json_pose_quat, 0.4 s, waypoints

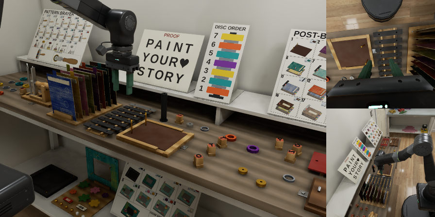R 547 -142 147, -1 2 -100, 11 99 2, 50. Base. Camera -243 -716 462, 82 43 -37, 47 -88 2
{"arm": {"position": [0.547, -0.142, 0.147], "rotation": [0.004, -0.057, -0.998, -0.009], "gripper": 0.050}, "base": [0.000, 0.000, 0.000]}

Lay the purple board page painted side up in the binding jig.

{"arm": {"position": [0.552, -0.130, 0.149], "rotation": [0.067, -0.202, -0.970, -0.114], "gripper": 0.020}}
